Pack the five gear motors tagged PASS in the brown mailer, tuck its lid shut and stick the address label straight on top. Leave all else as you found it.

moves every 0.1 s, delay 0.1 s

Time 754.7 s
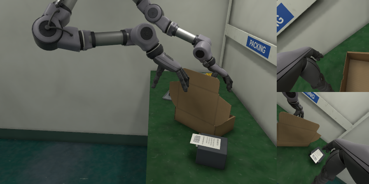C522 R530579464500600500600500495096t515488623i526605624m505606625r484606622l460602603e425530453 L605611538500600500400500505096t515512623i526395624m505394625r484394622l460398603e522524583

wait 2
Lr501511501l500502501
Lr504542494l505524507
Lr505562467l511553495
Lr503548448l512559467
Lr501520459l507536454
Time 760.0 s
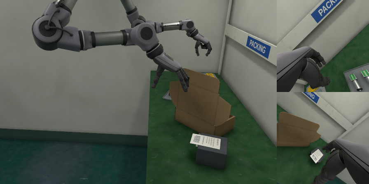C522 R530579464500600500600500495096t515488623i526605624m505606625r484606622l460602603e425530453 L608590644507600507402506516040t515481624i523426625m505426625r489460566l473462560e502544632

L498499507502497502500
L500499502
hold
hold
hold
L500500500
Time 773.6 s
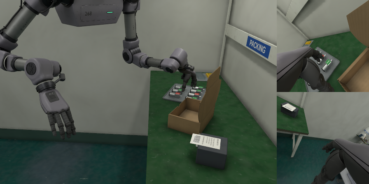C522 R433609437500600500569500428096t515488623i526605624m505606625r484606622l460602603e349560501 L573621574500600500423500437089t515505625i525401626m505401625r489460566l473462560e490582610

L493495536500528500500
L502499532500529500500
L512503526500530500500
L523508518500529500500
L533512513500529500500
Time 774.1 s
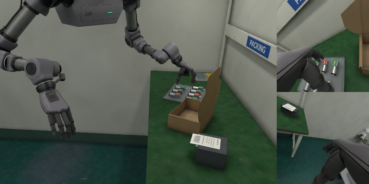C522 R433609437500600500569500428096t515488623i526605624m505606625r484606622l460602603e349560501 L576621589500600501401500484089t515505625i525401626m505401625r489460566l473462560e498563647

L539515509500528500500
L544516507499529500500
L545517506499529500500
L545516506500527500500
L529509504500516499500
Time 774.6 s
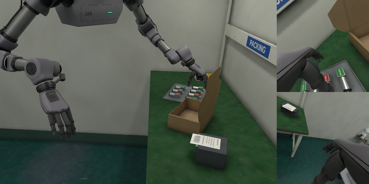C522 R433609437500600500569500428096t515488623i526605624m505606625r484606622l460602603e349560501 L597630592499600501406499535089t515505625i525401626m505401625r489460566l473462560e518552652

L512503501499506499500
hold
hold
B499500500
B492498501
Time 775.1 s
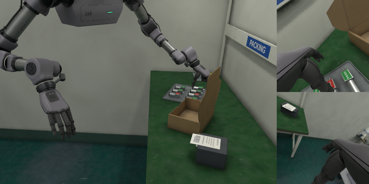C522 R433609437500600500569500428096t515488623i526605624m505606625r484606622l460602603e349560501 L600630592500600500408500540089t515505625i525401626m505401625r489460566l473462560e519552651

B478496502
B462493503
B449490504
B443488504
B443489504
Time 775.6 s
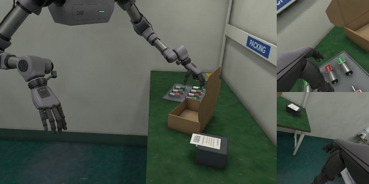C522 R418609448500600500570500428096t515488623i526605624m505606625r484606622l460602603e333560512 L583630606500600500408500539089t515505625i525401626m505401625r489460566l473462560e502552664

B449490504
B459492503
B473495502
hold
hold
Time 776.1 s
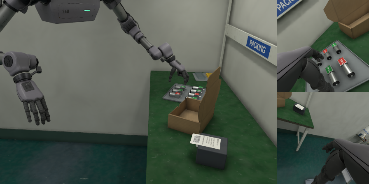C522 R403609459500600500570500429096t515488623i526605624m505606625r484606622l460602603e318560522 L567631618500600500407500538089t515505625i525401626m505401625r489460566l473462560e486552675

hold
hold
hold
hold
L500502500t500501500
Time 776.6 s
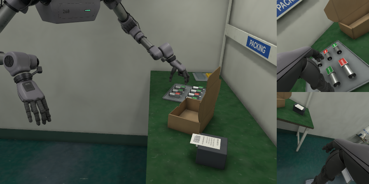C522 R404609458500600500570500429096t515488623i526605624m505606625r484606622l460602603e319560521 L568630617500600500407500538089t515505625i525401626m505401625r489460566l473462560e486552675

L500513501t500497500i500504500m500504500
L500525501t500493500i499507500m500507500
L500532500t500491500i499509500m500510500
L500530501t500490500i499509500m500510500
L500523501t500490500i499510500m500510500
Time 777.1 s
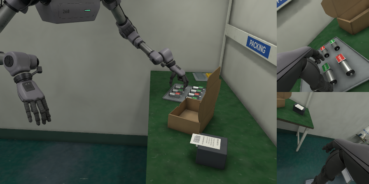C522 R404609458500600500570500429096t515488623i526605624m505606625r484606622l460602603e319560521 L568642618500600500408500538069t515496625i524411626m505412625r489460566l473462560e482562667

L500516501t500490500i499509500m500505500
L499510500t501494500i500502500
Lt501492500r500500498l500500498
Lt502490500i500502500m500503499
Lt502489500i500503500m500504499r500500497l500500498
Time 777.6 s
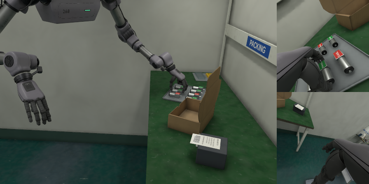C522 R404609459500600500570500429096t515488623i526605624m505606625r484606622l460602603e319560521 L569646618500600500408500538067t514495624i524413625m505414625r489460564l473462558e481564664

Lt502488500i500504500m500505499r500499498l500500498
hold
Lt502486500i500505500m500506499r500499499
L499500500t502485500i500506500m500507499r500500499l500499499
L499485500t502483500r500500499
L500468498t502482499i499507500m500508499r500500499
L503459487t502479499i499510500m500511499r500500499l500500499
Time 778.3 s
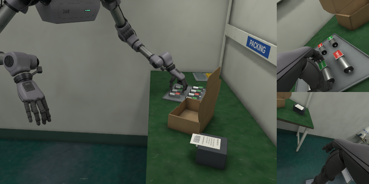C522 R404609458500600500570500429096t515488623i526605624m505606625r484606622l460602603e319560521 L568642618500600500407500538065t515494625i524413625m505414625r489459561l473461555e482560668

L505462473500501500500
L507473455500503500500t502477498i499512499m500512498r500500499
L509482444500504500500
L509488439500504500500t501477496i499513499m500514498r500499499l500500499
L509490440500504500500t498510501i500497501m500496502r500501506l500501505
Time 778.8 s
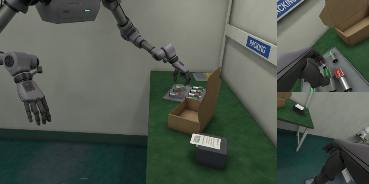C522 R404609459500600500570500429096t515488623i526605624m505606625r484606622l460602603e319560521 L571627599500600500409500541033t517473623i523425625m505425623r488459560l473461554e485568656

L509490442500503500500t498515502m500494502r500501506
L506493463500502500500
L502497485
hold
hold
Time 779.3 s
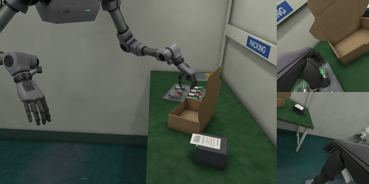C522 R404609458500600500570500429096t515488623i526605624m505606625r484606622l460602603e319560521 L573624579500600500411500545049t515485624i523421626m505421625r489460566l473462559e486575639

hold
L500504526
L500509552t500504500i500496500m500496500
L500511569t500507500i501493500m500493500
L501510566500499500500t500510500i501491500m500490500
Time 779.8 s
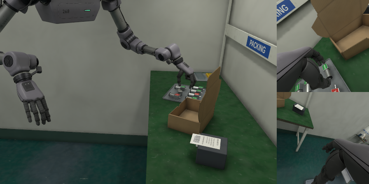C522 R404609459500600500570500429096t515488623i526605624m505606625r484606622l460602603e319560521 L573626593500600500411500545054t515488624i524419626m505419625r489460566l473462559e487567657

L501510563t500511500i501490500m500490500
L501511565t500511500i501490500m500489500
L500510565t500509500i501491500m500491500
L500509559m500494500
L500506538
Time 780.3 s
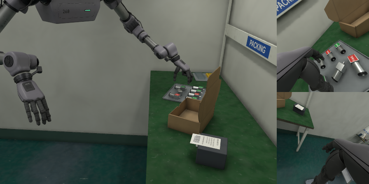C522 R404609459500600500570500429096t515488623i526605624m505606625r484606622l460602603e319560521 L575631626500600500410500544086t514504625i525403626m505403625r489460566l473462559e492545677

hold
hold
L500500499500499500500
L500500500
hold
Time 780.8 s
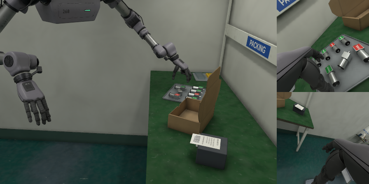C522 R404609458500600500570500429096t515488623i526605624m505606625r484606622l460602603e319560521 L575633633500600500410500544088t514505625i525402626m505401625r489460566l473462559e492543679

L500502500t501499500m500502500
L501512500t501495500i500504500m500505500
L501522500t500492500i499507500m500509500
L500527499t500490500i499509500m500510500
L500526499t500490499i499509499m500511500
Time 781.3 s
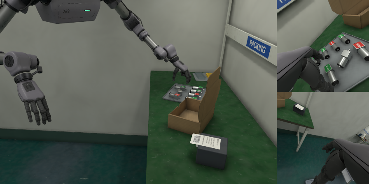C522 R404609458500600500570500429096t515488623i526605624m505606625r484606622l460602603e319560521 L575639633500600500410500543075t515498625i525408626m505409625r489460566l473462559e489551674

L501520500t500490500i499510500m500510500
L501514500t500496500i500504500m500500501
L499510501t501489500i500501500m500503500
Lt501487500r500500498l500500499
Lt502487500i500502500l500500498
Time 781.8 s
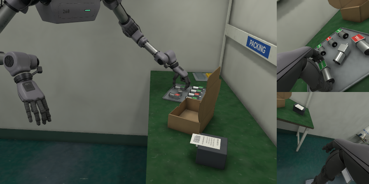C522 R404609459500600500570500429096t515488623i526605624m505606625r484606622l460602603e319560521 L576646633500600500410500544067t514495624i524413625m505414626r489460566l473462559e488557669

Lt502487500i500504500m500505499r500500497
hold
Lt502485500i500505500m500506499l500499498
Lt502483500m500507499r500499499
Lt502482499i499506500
L499499500t503481499m500508499r500500499l500500499
L499484500t503480499i499507500m500509499r500500499
L500468497t503479499i499508500
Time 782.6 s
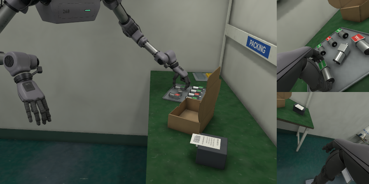C522 R404609458500600500570500429096t515488623i526605624m505606625r484606622l460602603e319560521 L575645633500600500410499544065t515494624i524413625m505414625r489459562l473462555e488555671

L502460486t501478498i499509500m500510498r500500499l500500499
L503463471499501500500
L503476454499502500500t501476498i499511500m500512498r500500499
L503485443500502500500
L503489437500502500500t502474497i499512500m500513498
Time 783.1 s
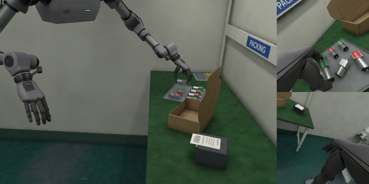C522 R404609459500600500570500429096t515488623i526605624m505606625r484606622l460602603e319560521 L576629619500600500411500545065t515493624i524413625m505413625r488459560l473462554e491553671

L504489437500502500500
L505489438500502500500t502472496i499513499m500514497r500499499l500499499
L505490438500502500500
L504490438499502500500t502470496i499515499m500515497
L504491439500502500500t502469495m500516497r500500499l500500499
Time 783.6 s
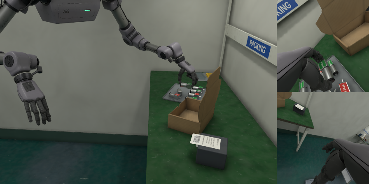C522 R404609458500600500570500429096t515488623i526605624m505606625r484606622l460602603e319560521 L577624587500600500412500548064t516493624i524413625m505414625r488458559l472461554e490572644

L504494439500502500500t502467495
L504498438500502500500
L504503437500503500500t502465494i499517499m500518497r500500499
L504507437
L504510439500502499500t503463493i499518499m500519496
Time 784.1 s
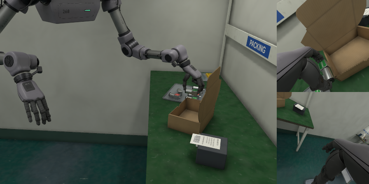C522 R404609458500600500570500429096t515488623i526605624m505606625r484606622l460602603e319560521 L578623555500600500414500551064t515493624i524413625m505414625r488458558l472461553e490578609

L503510443499502499500t504462493l500499499
L502507463t504461492i499519499m500520496r500499499
L501502486t504460491
L500501501500500500500t504459491i498520498m500521495
L500500502t504458490i498521498m500522495
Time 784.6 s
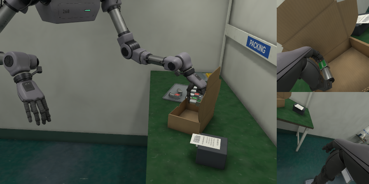C522 R404609458500600500570500429096t515488623i526605624m505606625r484606622l460602603e319560521 L578626536500600500415500553064t515492624i524413626m505413625r488457557l472460552e490575594

L500502501
L501516501
L502531503500501500500
L502538503500502500500
L502535503
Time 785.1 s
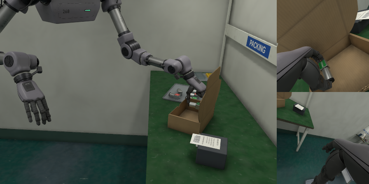C522 R404609459500600500570500429096t515488623i526605624m505606625r484606622l460602603e319560521 L579635537500600500416500554064t515492625i524413626m505413625r488457557l472460552e492574593

L502528503
L502520503
L502510503
hold
L500502501t505457490i498522498r500500499l500500499
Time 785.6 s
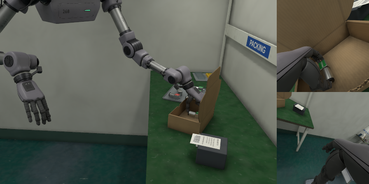C522 R404609458500600500570500429096t515488623i526605624m505606625r484606622l460602603e319560521 L580646538500600500416500555064t515492624i524413626m505414625r488457557l472460552e494572591

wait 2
Lt503467494i499516499m500517497
L499501500t501488499i500506500m500506499
Lt499500500i500499500m500499500
L499499500t499500500
L499495501t500500501i500499500m500499500
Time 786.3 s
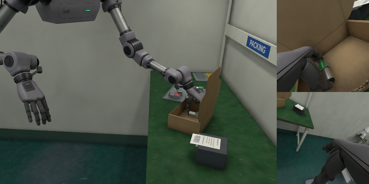C522 R404609458500600500570500429096t515488623i526605624m505606625r484606622l460602603e319560521 L580646538500600500416500555068t515494624i524412626m505412625r488457556l472460551e494572591

L500487501t501500500
L501468500t501502500i500497500m500497500
L500451503500502500500t500506499i501493500m500494500r500501503l500501503
L498451517500507500500t500509500i501491500m500491500r500501505l500501504
L495462536500513500500i501493500r500501505l500501504
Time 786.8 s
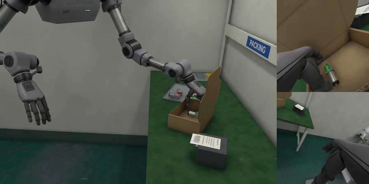C522 R404609458500600500570500429096t515488623i526605624m505606625r484606622l460602603e319560521 L580631539500600499417501556077t515499624i525406626m505407625r488458557l472461553e492575599

L492478553501519501500t500502500i500497500m500497500r500501506l500501505
L490489562500523501500i500501500m500501500r500501505
L490496566500525501500i500502500r500501504l500501503
L490500568500526500500i500502500
L491505566500526501500i500502500
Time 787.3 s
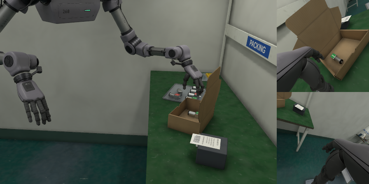C522 R404609459500600500570500429096t515488623i526605624m505606625r484606622l460602603e319560521 L576623568501600500443500582084t516502624i525403626m505404625r489460565l473462559e497571637

L490510565499526501500
L491515566499525501500
L491519567500525501500
L492520565500525501500
L492518560499523500500
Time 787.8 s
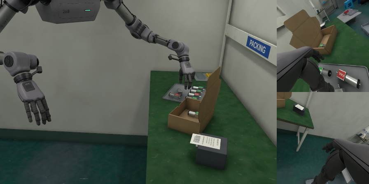C522 R404609459500600500570500429096t515488623i526605624m505606625r484606622l460602603e319560521 L572629601500600500485500599083t516502624i525405626m505404625r489460566l473462559e504553661

L495511539499515500500
L498504515
hold
L500500500
L500502501
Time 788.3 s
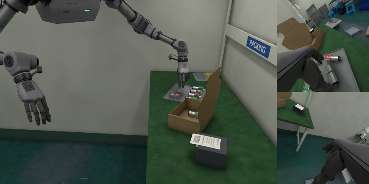C522 R404609458500600500570500429096t515488623i526605624m505606625r484606622l460602603e319560521 L571633614500600499503501600083t516502624i525405626m505404625r489460566l473462559e506550662

L501513500499500500500
L501524499498500500500
L500526498498500500500
L499521499499500500500
L500516500
